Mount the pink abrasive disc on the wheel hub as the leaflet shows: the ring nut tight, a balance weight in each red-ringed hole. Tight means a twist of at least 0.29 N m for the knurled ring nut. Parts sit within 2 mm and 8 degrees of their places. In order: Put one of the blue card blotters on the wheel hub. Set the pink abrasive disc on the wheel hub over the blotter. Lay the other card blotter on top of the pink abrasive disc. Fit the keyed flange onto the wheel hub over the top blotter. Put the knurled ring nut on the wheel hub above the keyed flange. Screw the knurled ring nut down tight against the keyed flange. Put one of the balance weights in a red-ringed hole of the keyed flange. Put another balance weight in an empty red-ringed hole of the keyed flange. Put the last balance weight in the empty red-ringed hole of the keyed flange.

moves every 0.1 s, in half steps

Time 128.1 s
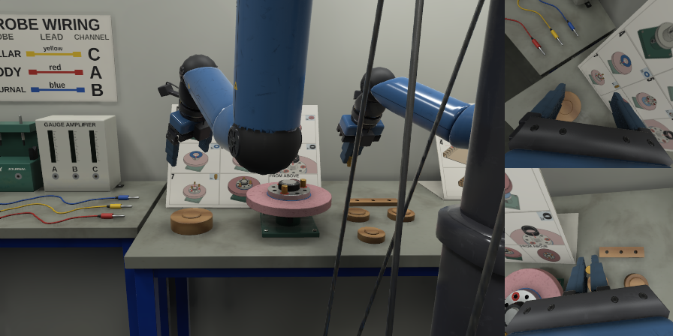C515 R561561504489584553598501520013e609526406 L460555486479584550572478566084e504526386

R396500460500474500500
R397502458502478501500
R396502457502476501500
R396504457502474501500
R396506460501476503500
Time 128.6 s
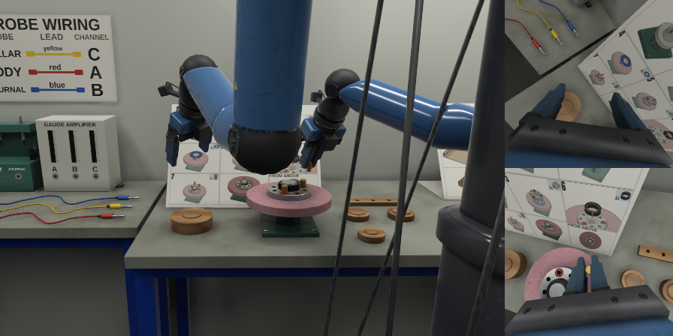C515 R531562491476583550590499544013e604526409 L460555486479584550572478566084e504526386

R403510461501480503500
R424518468502486501500
R446524478502492501500
R472516489
R493504496499498502500
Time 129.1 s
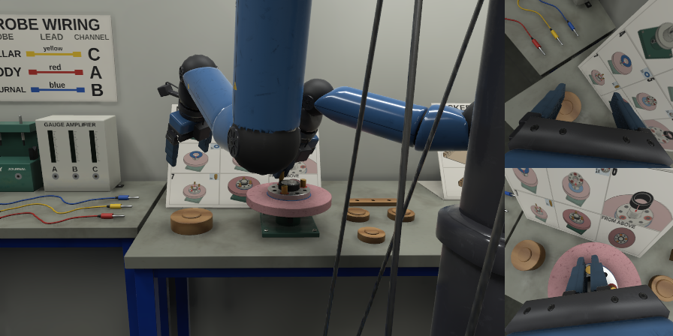C515 R515566485471583548586500552013e597525411 L460555486479584550572478566084e504526386

hold
hold
R502506501
R502512501
R502512501
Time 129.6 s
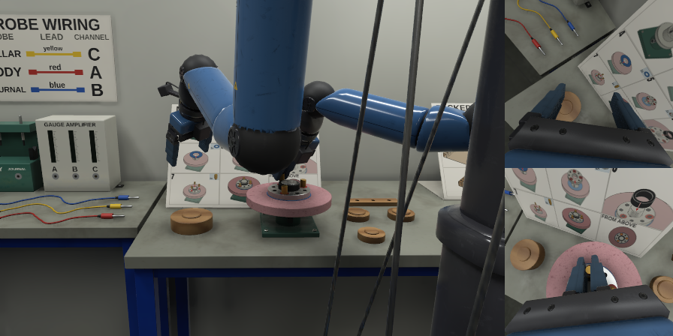C515 R516567485471583548585500552013e598525411 L460555486479584550572478566084e504526386

R500510500
R500510500
R500514500
hold
hold
R500500500500500500510
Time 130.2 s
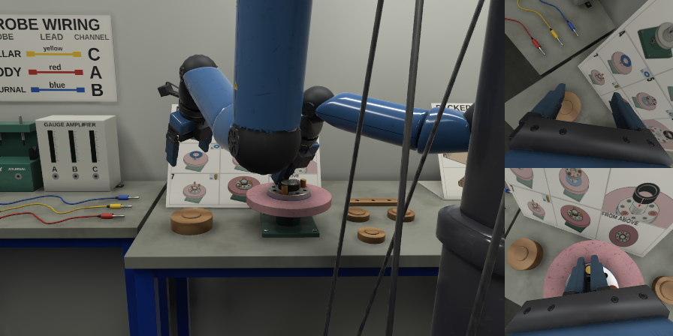C515 R516570485471583548585500552013e598525411 L460555486479584550572478566084e504526386

R500500500500500500508
hold
hold
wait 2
R502498501
R502482501
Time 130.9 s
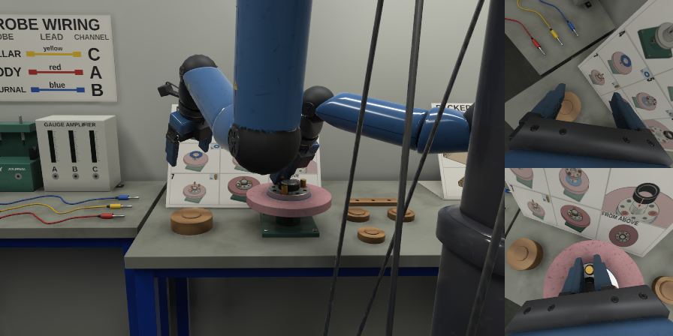C515 R516570486471583548585500552021e598525411 L460555486479584550572478566084e504526386

R503466499500500500506
R520458489
R541460477500500500531
R561466466
R576470460500500500532
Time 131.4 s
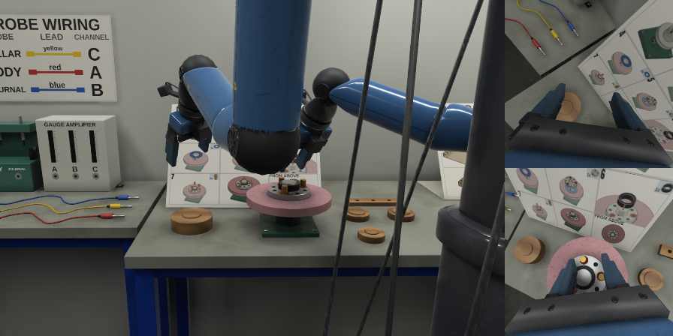C515 R524560481471583548585500552052e604526406 L460555486479584550572478566084e504526386

R581476459
R577480458500500500514
R561484466
R546488476
R523494488
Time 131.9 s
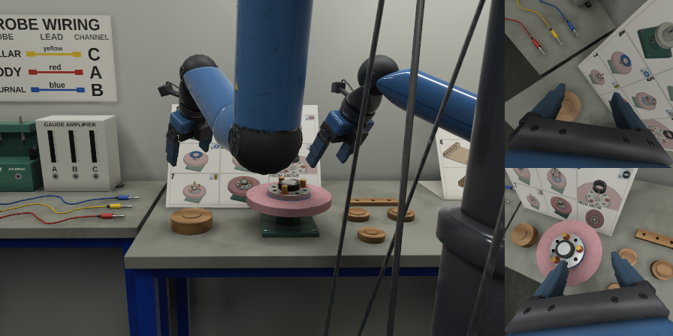C515 R541555472470583548585501552080e619526395 L460555486479584550572478566084e504526386

R506500497
hold
hold
hold
hold
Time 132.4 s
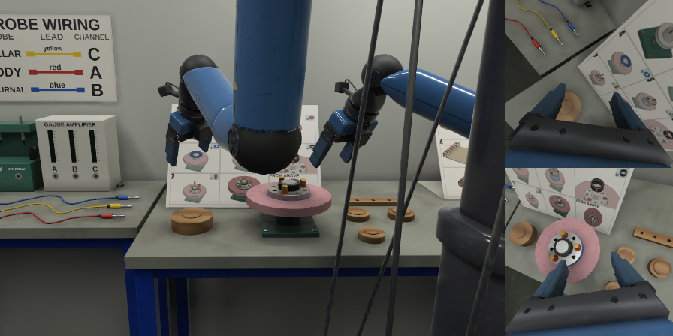C515 R543554471471583548585500552080e620526394 L460555486479584550572478566084e504526386

hold
hold
hold
hold
hold
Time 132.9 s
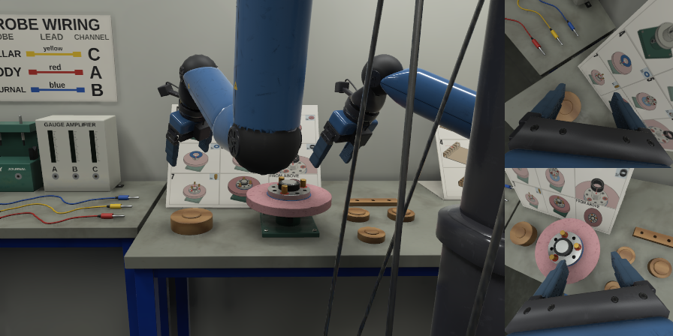C515 R543554471471583548585500552080e620526394 L460555486479584550572478566084e504526386

done
